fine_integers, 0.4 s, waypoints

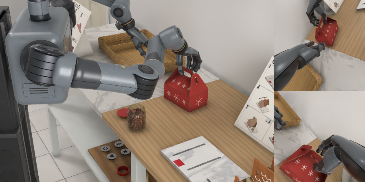R 575 249 149, 6 5 -100, 74 67 8, 34, tips 17 22 123, 26 72 125, 6 72 125, -15 72 121. L 371 370 160, -21 1 -98, -98 5 21, 48, tips 71 -87 86, 34 -146 92, 6 -156 97, -22 -148 93. Base. Camera 294 -1276 902, 4 87 -48, 100 -5 -1
57455,24923,14850,12548,28401,1047,3389,1686,2156,12320,2579,7193,12487,560,7198,12457,-1481,7178,12053,37098,36953,15995,20626,-21692,-2301,4781,7093,-8694,8639,3376,-14611,9248,560,-15639,9747,-2227,-14766,9305,0,0,0

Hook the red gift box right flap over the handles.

56425,24002,20932,12538,28409,1041,3417,1676,2170,12320,2547,7166,12508,560,7118,12436,-1519,7180,12050,37089,36946,15997,20627,-21694,-2302,4817,7076,-8713,8629,3422,-14621,9269,560,-15652,9731,-2237,-14767,9312,42,-1,2
